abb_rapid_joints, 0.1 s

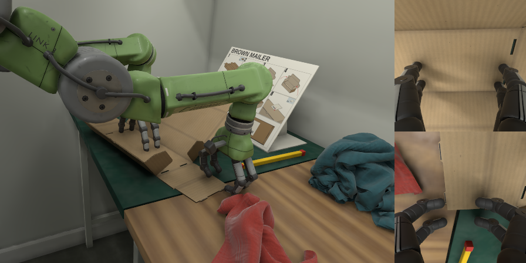R joints 12 13 28 54 148 118 38, 550 -260 2, 0 14 -99, -3 99 14, 46, tips 18 -31 131, 18 31 130, -18 31 131, -18 -31 130. L joints -19 2 39 56 41 -120 -32, 507 51 15, 0 0 -100, 3 100 0, 126, tips 19 74 146, 18 -74 147, -18 -74 146, -18 74 147. Torso joints 748. Base. Camera 77 -632 371, 65 66 -38, 73 -67 9
T_ROB_R: MoveAbsJ [11.5,12.7,27.7,53.6,148.0,117.7,38.0], vmax, fine, tool0;
T_ROB_R: g_MoveTo 45.7;
T_ROB_R: Set_thumb [18.3,-30.8,130.6];
T_ROB_R: Set_index [18.4,30.9,130.5];
T_ROB_R: Set_middle [-18.4,31.1,131.0];
T_ROB_R: Set_ring [-18.4,-30.6,130.4];
T_ROB_L: MoveAbsJ [-18.8,1.8,39.3,56.2,40.8,-119.7,-31.9], vmax, fine, tool0;
T_ROB_L: g_MoveTo 126.1;
T_ROB_L: Set_thumb [18.6,74.1,146.1];
T_ROB_L: Set_index [18.4,-74.3,147.0];
T_ROB_L: Set_middle [-18.4,-74.0,146.2];
T_ROB_L: Set_ring [-18.4,74.0,146.7];
Set_torso [747.7];
Set_base [0.0,0.0,0.0];

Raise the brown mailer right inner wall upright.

T_ROB_R: MoveAbsJ [10.6,12.4,27.8,54.0,148.1,117.7,38.9], vmax, fine, tool0;
T_ROB_R: g_MoveTo 45.5;
T_ROB_R: Set_thumb [18.3,-30.3,130.3];
T_ROB_R: Set_index [18.4,31.2,131.3];
T_ROB_R: Set_middle [-18.4,31.1,131.1];
T_ROB_R: Set_ring [-18.4,-30.4,130.4];
T_ROB_L: MoveAbsJ [-18.8,2.0,37.7,55.8,39.8,-117.9,-33.1], vmax, fine, tool0;
T_ROB_L: g_MoveTo 117.6;
T_ROB_L: Set_thumb [17.6,70.2,148.1];
T_ROB_L: Set_index [18.4,-68.3,149.0];
T_ROB_L: Set_middle [-18.4,-71.8,148.0];
T_ROB_L: Set_ring [-18.4,70.5,147.5];
Set_torso [746.7];
